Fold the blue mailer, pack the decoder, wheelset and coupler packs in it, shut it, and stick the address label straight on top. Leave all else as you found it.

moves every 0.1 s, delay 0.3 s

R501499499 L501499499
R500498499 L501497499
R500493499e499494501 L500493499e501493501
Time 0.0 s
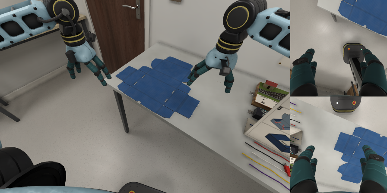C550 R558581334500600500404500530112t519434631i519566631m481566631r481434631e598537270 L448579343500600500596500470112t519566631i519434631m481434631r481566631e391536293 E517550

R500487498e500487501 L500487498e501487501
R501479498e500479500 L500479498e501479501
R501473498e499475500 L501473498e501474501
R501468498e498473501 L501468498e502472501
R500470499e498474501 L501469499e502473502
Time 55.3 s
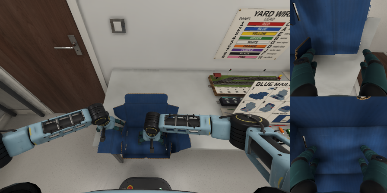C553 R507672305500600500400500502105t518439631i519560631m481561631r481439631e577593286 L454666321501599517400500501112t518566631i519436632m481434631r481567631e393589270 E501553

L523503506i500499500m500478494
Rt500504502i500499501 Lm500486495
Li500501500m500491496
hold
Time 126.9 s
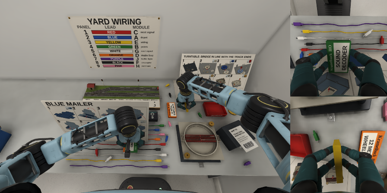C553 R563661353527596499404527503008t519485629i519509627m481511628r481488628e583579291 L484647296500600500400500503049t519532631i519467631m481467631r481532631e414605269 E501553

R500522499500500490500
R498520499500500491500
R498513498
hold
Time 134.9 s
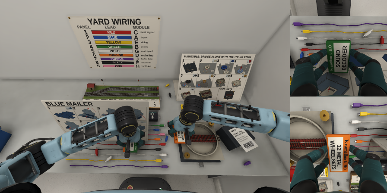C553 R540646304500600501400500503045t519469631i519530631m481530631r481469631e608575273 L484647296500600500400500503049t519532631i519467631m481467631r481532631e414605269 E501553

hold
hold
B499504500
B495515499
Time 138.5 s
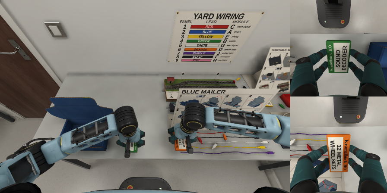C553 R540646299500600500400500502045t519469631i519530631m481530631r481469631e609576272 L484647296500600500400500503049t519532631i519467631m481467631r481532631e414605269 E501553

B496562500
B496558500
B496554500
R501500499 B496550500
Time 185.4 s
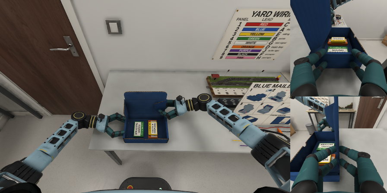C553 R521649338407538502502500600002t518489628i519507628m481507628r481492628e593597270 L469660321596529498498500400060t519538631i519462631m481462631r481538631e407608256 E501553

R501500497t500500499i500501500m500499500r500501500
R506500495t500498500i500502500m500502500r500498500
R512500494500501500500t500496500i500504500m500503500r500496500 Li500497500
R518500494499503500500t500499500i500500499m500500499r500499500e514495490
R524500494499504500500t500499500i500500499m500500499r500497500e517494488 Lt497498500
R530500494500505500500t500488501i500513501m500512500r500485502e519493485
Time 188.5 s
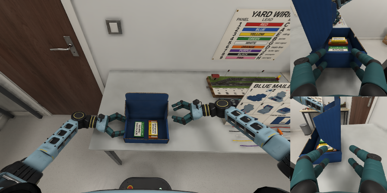C553 R540648333409540512513500599051t518466631i519534631m481533631r481467631e605593260 L470660321596529498497502400060t520538631i519462631m481462631r481538631e408608255 E501553

R507458499498499478500i500502500r500498500 Lt497501500
R500460500498498478500t500498500i500503500m500503500r500497500
R494462501498497478500i500502500
R488464503498496478500t500498500i500502500m500503500r500497500
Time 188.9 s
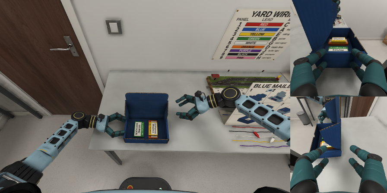C553 R544635332421561510512500599055t518464631i519535631m481535631r481465631e614581259 L469660321596529498498501400060t519538631i519462631m481462631r481538631e408608255 E501553

R483466504498496478500i500502500e489486531
R479467506498496478500t500497500i500503500m500502500r500498500 Li500501501
R475469505499496478500t500498500i500502500r500498500
R470473505500497478500t500498500i500502500m500502500r500498500 Lt497502501
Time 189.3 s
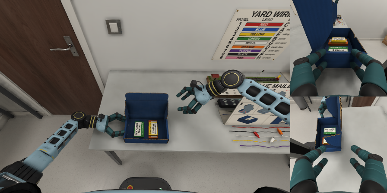C553 R543622333439579506508499600059t518462631i519537631m481538631r481462631e616573264 L470660321596529498498501400060t519538631i519462631m481462631r481538631e407608255 E501553

R464479505501498478500r500498500
R458486503502499477500t500498500i500503500m500503500r500497500
R452493500503500477500i500502500r500498500 Li500501500
R445498502505501476500t500497500i500503500m500503500r500497500
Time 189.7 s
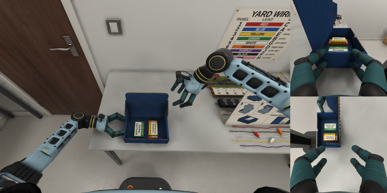C553 R535612334462592502504499600063t518460631i519540631m481539631r481460631e609569276 L470660321596529498498501400060t519538631i519462631m481462631r481538631e407608255 E501553

R438501508506501476500r500498500 L500508497
R445501498505501481500 Lt496501500
R463501472503500490500e468496513
R479502449501500498500e495503501
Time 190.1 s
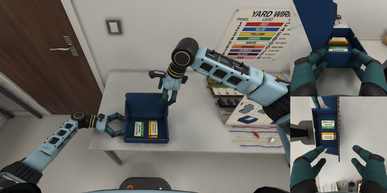C553 R519610336488599505503495600068t518458631i519542631m481542631r481458631e593567292 L470660321596529498498500400060t519538632i519462631m481462631r481538631e407608255 E501553

R484504441e500507498 Lt497501499
R483509443498500501500e494511499 Lt497501499i500500499
R481514446496500501500e490514499 Li500501500
R482521447e490517498 Li500501500
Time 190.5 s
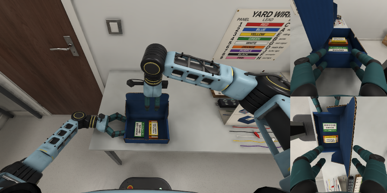C553 R506610326501600509503491600070t518457631i519543631m481543631r481457631e578565299 L470660321596529498498500400060t519538632i519462631m481462631r481538631e408608255 E501553

R484525448496499500500i500499500m500499501
R485529450496499500500
R486533454496500500500i500498500m500498501
R487539458496500501500 Lt497501501
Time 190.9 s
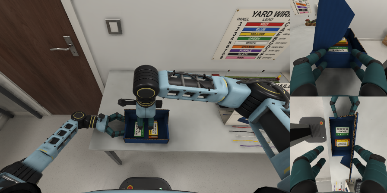C553 R500615308500600507503493600071t518457631i519544631m481544631r481457631e575569299 L470660321596529498498500400060t519538631i519462631m481462631r481538631e408608255 E501553

R488544462496500501500 Li500501501
R489547467i500498500m500498500
R491550470497500500500i500498500m500498500
R494552475i500498500m500497500e493522488
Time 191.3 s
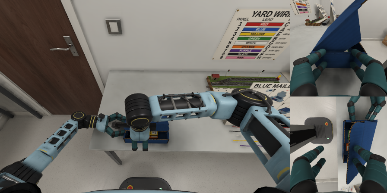C553 R495627292500600503503497600071t518457631i519544631m481544631r481457631e571577297 L470660321596529498498500400060t519538631i519462631m481462631r481538631e408608255 E501553

R498555481e496520488
R500551487i500498500
R501542491i500499500
R501533497
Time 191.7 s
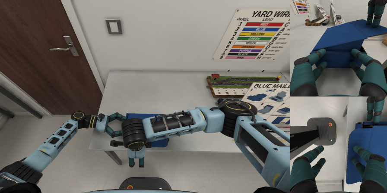C553 R492645283501600500503500600070t518457631i519543631m481543631r481457631e567586293 L470660321596529498498500400060t519538631i519462631m481462631r481538631e408608255 E501553

R501530504i500501500m500499500
R501526508m500498500 L500508498
hold
R501507505
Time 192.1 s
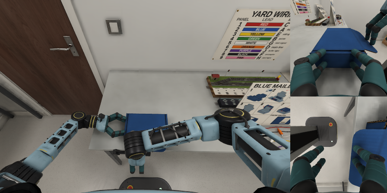C553 R492659280501600501503499600069t518457631i519542631m481543631r481457631e566591290 L470660321596529498498500400060t519538631i519462631m481462631r481538631e408608255 E501553

Ri500503500m500501500 Lt497502499
Rm500502500
Ri500504501
R501502502m500503500
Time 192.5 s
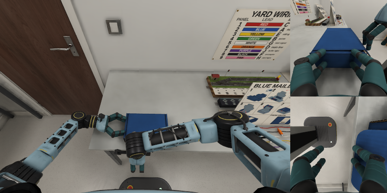C553 R492664282500600501503499600068t518457631i519541631m481541631r481457631e566593289 L470660321596529498498500400060t519538631i519462631m481462631r481538631e408608256 E501553

R501506501499500500500i500505501
R501510500m500504500
R501515501i500505500
R501516504 Lt497502501i500502500
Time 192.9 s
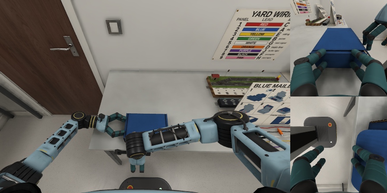C553 R492664282500600501503499600068t518457631i519541631m481541631r481457631e566593289 L470660321596529499498500400060t519538631i519462631m481462631r481538631e408608255 E501553

R501508512500500500500i500505500m500504500
R501495520501500500500
R501482521504500500500i500506499e503487509
R501473518507500500500m500505500e503485511 Lt497503500
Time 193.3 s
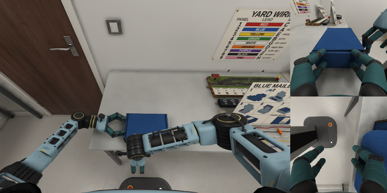C553 R492668281500600500503500600069t518457631i519542632m481541631r481457631e565594288 L470660321596529498498500400060t519538631i519462631m481462631r481538631e408608255 E501553

R501471514508500500500i500507499m500505500e502486510
R501472514509501500500m500505500e502488509
R501475516509500500500m500505500
R501479518509500500500
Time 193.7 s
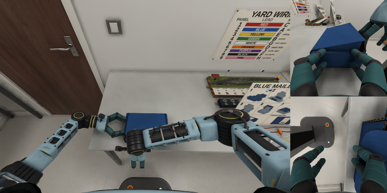C553 R492663286500600505502495600069t518457631i519542631m481542631r481457631e566592290 L470660321596529498498500400060t519538631i519462631m481462631r481538631e408608256 E501553

R501486523508500500500
R501493525507501500500
R501498520505501499500m500502500
Ri500503500
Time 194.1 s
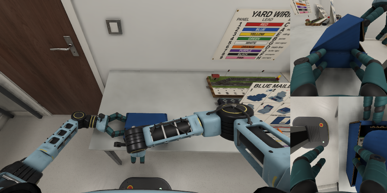C553 R492654291500599515502485599072t518457631i519545631m481544631r481457631e567588292 L470660321596529498498500400060t519538631i519462631m481462631r481538631e408608256 E501553

hold
Ri500502500
Rm500501499
R501499499i500501500m500500499
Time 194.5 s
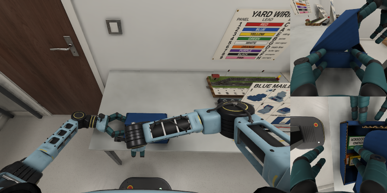C553 R492653297501598521503479598072t518457631i519545631m481545631r481457631e566586293 L470660321596529498498500400060t519538631i519462631m481462631r481538631e408608255 E501553

R502491485498500500500 Li500501499
R504481469496500500500i500501500
R504469461495500500500i500501500m500499500e502496502 Li500501500
R502460463495500500500 Lt497502500
R500450474495500500500i500500499
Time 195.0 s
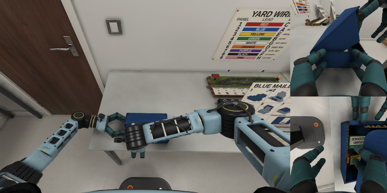C553 R492652294501598520503480598071t518457631i519544631m481544631r481457631e567586293 L470660321596529498498500400060t519538631i519462631m481462631r481538631e408608255 E501553

R500445487494500500500i500499500
R501447510493500500500i500498500
R501457531493500499500 Lt497502500
R501475551495500499500
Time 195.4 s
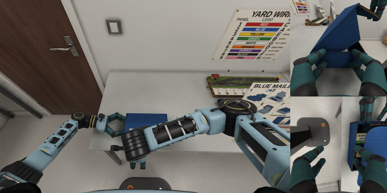C553 R493638283500599515503485599072t518457631i519545631m481544631r481457631e567585294 L470660321596529498498500400060t519538631i519462631m481462631r481538631e408608256 E501553

R501491563496500500500e507482507
R501500568
R502502566498500500500
R501500546
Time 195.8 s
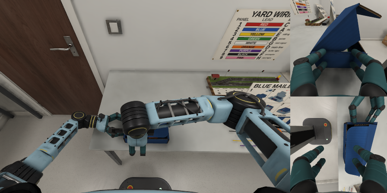C553 R493625293500600507503493600070t518457631i519543631m481544631r481457631e568579297 L470660321596529498498500400060t519538631i519462631m481462631r481538631e408608255 E501553

R501500524 Lt497501500
Li500500501
hold
hold
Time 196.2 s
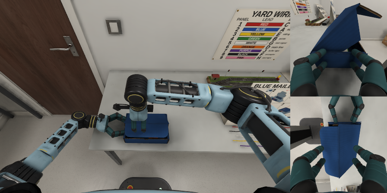C553 R494625313501600504503496600070t518457631i519543631m481544631r481457631e569575298 L470660321596529498498500400060t519539631i519462631m481462631r481538631e408608255 E501553

hold
hold
hold
R500501501
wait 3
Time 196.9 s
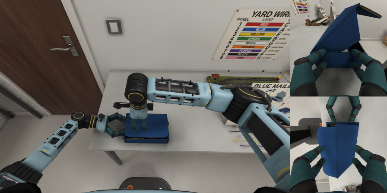C553 R494625314500600505503495600070t518457631i519543631m481544631r481457631e569574298 L470660321596529498498500400060t519538631i519462631m481462631r481538631e408608255 E501553

R500514496
R500529492500501500500
R500541485501501500500
R499544482503500500500
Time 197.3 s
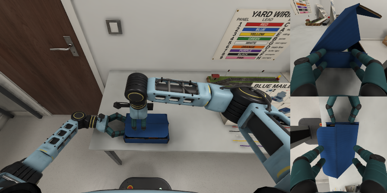C553 R494626314500600505503495600070t518457631i519543631m481544631r481457631e569574298 L470660321596529498498500400060t519538631i519462631m481462631r481538631e408608255 E501553

R500540489510500500500 Lt497501501
R500532502515500500500
R501519518508500501500
R501509527499500501500t501502500r500501500 Lt497501500
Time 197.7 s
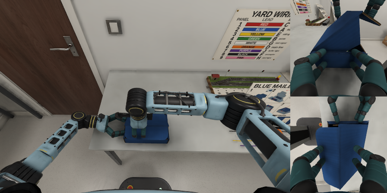C553 R494639310501600507503493600071t518456631i519543631m481544631r481457631e569580296 L470660321596529498498500400060t519538631i519462631m481462631r481538631e408608255 E501553

R501514518501500500500e498499501
R500523502508500500500r500503500 Li500501499
R500521488504500500500t500503500
R500512483493500501500
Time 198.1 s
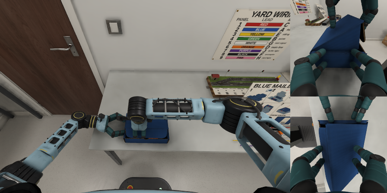C553 R494646315501599514504486599072t519455631i519543631m481544631r481455631e568583295 L470660321596529498498500400060t519538632i519462632m481462631r481538631e408608256 E501553

R500505480482500501500t500503500r500503500
R499506478478500501500 Lt497502500
R499507477479500501500t499500500m500497501r500500501
R499509479484500501500t500499500i500497500r500499500
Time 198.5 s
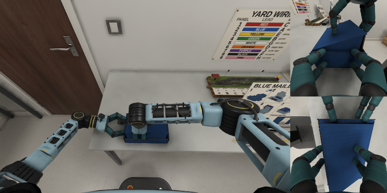C553 R494651312501599514504486599072t519457631i519545631m481545631r481457631e568584294 L470660321596529497497500400060t519538631i519462631m481462631r481538631e408608256 E501553

R500507486490500500500i500496501 Li500500501
Rt500499500i500498500m500497500
hold
Ri500499500m500495501
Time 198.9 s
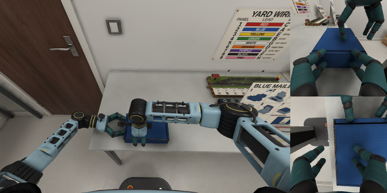C553 R493654304500600492503508600070t519458631i519544631m481545631r481457631e567587293 L470660321596529497497500400060t519538631i519462631m481462631r481538631e408608255 E501553

Rm500495501
Rm500494501
R499493499 L498502498
R497477499500500499500m500493501 L495491499500501503500
R502462499502500501500t500501500m500497500r500501500e509484508 L493483498500502506500t499498500i500504500m500504500r500496500
R513456499503500507500m500501499 L495479496501503511500t501493499i500511499m500511499r500489499
